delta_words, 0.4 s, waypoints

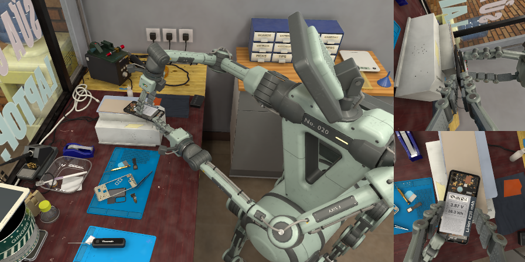R -194 736 938, -29 94 15, 47 0 88, 57. L -146 771 877, -64 0 77, 0 -100 0, 6. Camera 910, 0 68 73, 100 0 0

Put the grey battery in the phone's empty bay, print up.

R right 1 down 11 close 8 L right 0 tipaway 0 close 6
